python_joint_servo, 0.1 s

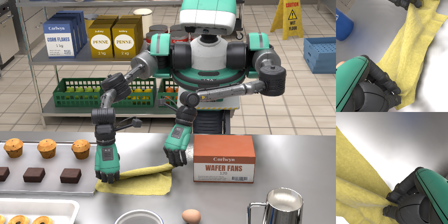R joints 89 32 -60 47 66 -88 -3, 653 -308 46, -38 -11 -92, 90 20 -39, 0, tips 15 39 126, 21 52 126, 4 49 127, -13 47 121, -27 49 109. L joints 102 6 -91 73 73 -68 44, 569 -114 53, -11 5 -99, -89 44 12, 0, tips 14 -38 125, 20 -52 126, 4 -50 125, -12 -47 122, -28 -49 109. Torso joints 221. Camera 1702 -12 872, -87 -9 -48, -8 100 -4
right.servo_j([1.558, 0.559, -1.043, 0.820, 1.157, -1.543, -0.056])
right.gripper.move(0.000)
right.move_thumb(0.015, 0.039, 0.126)
right.move_index(0.021, 0.052, 0.126)
right.move_middle(0.004, 0.049, 0.127)
right.move_ring(-0.013, 0.047, 0.121)
right.move_little(-0.027, 0.049, 0.109)
left.servo_j([1.786, 0.112, -1.589, 1.276, 1.277, -1.184, 0.770])
left.gripper.move(0.000)
left.move_thumb(0.014, -0.038, 0.125)
left.move_index(0.020, -0.052, 0.126)
left.move_middle(0.004, -0.050, 0.125)
left.move_ring(-0.012, -0.047, 0.122)
left.move_little(-0.028, -0.049, 0.109)
torso.move(0.221)

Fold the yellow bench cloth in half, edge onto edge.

right.servo_j([1.482, 0.633, -1.013, 0.954, 1.158, -1.444, -0.015])
right.move_thumb(0.016, 0.056, 0.120)
right.move_index(0.020, 0.041, 0.123)
right.move_middle(0.005, 0.043, 0.124)
right.move_ring(-0.013, 0.048, 0.121)
right.move_little(-0.027, 0.050, 0.109)
left.servo_j([1.766, 0.102, -1.596, 1.248, 1.268, -1.168, 0.756])
left.move_thumb(0.016, -0.054, 0.120)
left.move_index(0.020, -0.042, 0.123)
left.move_middle(0.004, -0.047, 0.124)
